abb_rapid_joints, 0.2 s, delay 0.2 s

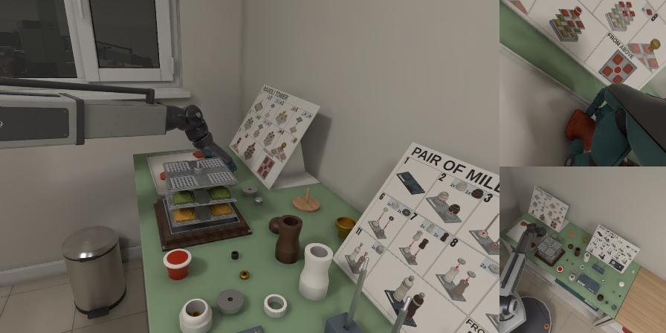R joints -47 81 190 -21 -57 42, 585 515 9, -10 -5 -99, 97 22 -11, 18, tips 17 21 106, 17 75 104, 7 32 76, -8 29 69, -16 30 60. Torso joints 688. Base. Camera 633 -399 452, 6 92 -40, 100 -4 4
MoveAbsJ [-47.0,80.8,190.4,-21.3,-57.0,41.7], vmax, fine, tool0;
g_MoveTo 17.9;
Set_thumb [16.9,20.9,105.9];
Set_index [16.7,75.4,104.4];
Set_middle [7.0,32.4,76.4];
Set_ring [-7.9,29.0,69.4];
Set_little [-16.3,30.1,60.2];
Set_torso [688.3];
Set_base [0.0,0.0,0.0];

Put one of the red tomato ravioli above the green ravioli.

MoveAbsJ [-45.9,86.7,170.3,-19.7,-61.5,37.4], vmax, fine, tool0;
g_MoveTo 2.2;
Set_thumb [17.3,31.0,102.1];
Set_index [18.6,65.7,101.6];
Set_middle [6.8,31.8,71.0];
Set_ring [-7.8,28.4,63.6];
Set_little [-16.3,30.1,58.2];
Set_base [0.1,0.0,0.0];
